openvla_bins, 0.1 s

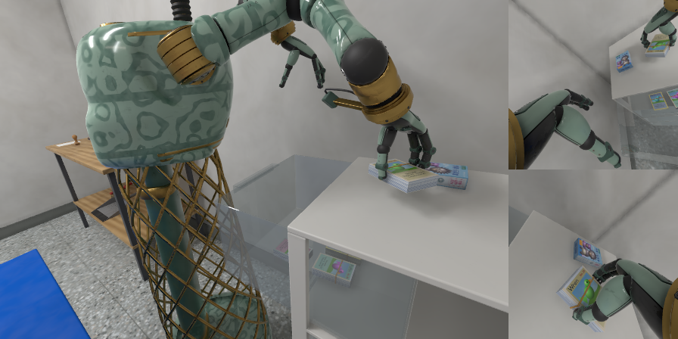R 251 0 406, 9 93 35, 96 -18 22, 53, tips 13 7 105, 17 72 105, 3 72 105. L 123 -223 613, -1 92 40, -100 -2 2, 81, tips 13 10 103, 18 -89 104, 3 -89 105. Camera 446, -9 -93 -36

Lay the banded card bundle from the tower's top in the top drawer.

119 123 144 128 117 125 121 128 128 128 128 128 128 128 128 128 117 138 138 132 136 140 255 128 128 128 128 128 128 128 128 128
